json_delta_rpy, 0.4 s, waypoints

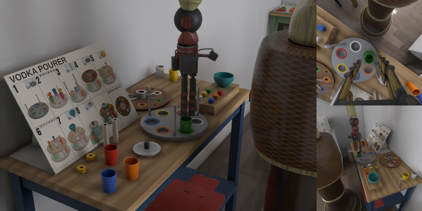R 394 71 927, 0 0 -100, -47 88 0, 55. Camera 37 1176 1448, 35 -84 -41, -93 -38 -1

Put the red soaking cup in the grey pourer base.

{"arm": {"position": {"x": 7.1, "y": 14.3, "z": 65.7}, "rotation": {"roll": 0.0, "pitch": 0.1, "yaw": -0.1}}}
